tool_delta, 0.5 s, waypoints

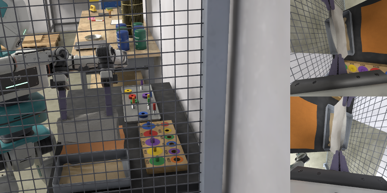R -365 677 1388, 5 87 -49, 9 -49 -87, 2. L -179 677 1407, 5 87 -49, -9 49 87, 2. Base. Camera 1756, -2 40 92, 100 5 0

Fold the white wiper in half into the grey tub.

R499500500500499500498 L499501499500500500499
